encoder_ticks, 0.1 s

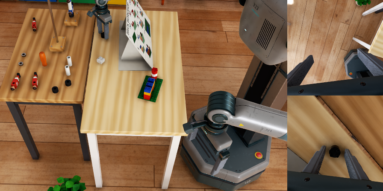R joints 62 62 -89 50 -85 64 -25, 567 -702 19, 0 0 -100, 21 -98 0, 54. L joints 106 51 -95 90 100 -98 39, 635 368 403, 0 0 -100, 0 -100 0, 128. Torso joints 758. Base. Camera 1077 724 1365, -31 -53 -79, -89 44 5
2756,2750,1040,2616,1083,2775,1761,54,3256,2634,970,3076,3187,936,2493,128,758,0,0,2048

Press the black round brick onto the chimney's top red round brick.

2754,2751,1041,2617,1084,2771,1761,54,3256,2634,970,3076,3187,936,2493,128,758,0,0,2048
